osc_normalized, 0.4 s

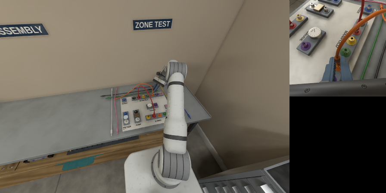R 620 -92 75, -36 63 -68, 85 52 3, 10. Base. Head -13 46. Camera 2 132 675, 68 -16 -72, -22 -97 0

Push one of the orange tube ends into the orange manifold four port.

[-0.003, 0.003, -0.114, 0.000, 0.000, 0.000, 0.99, 0.000, 0.000, 0.000, 0.000, 0.000]
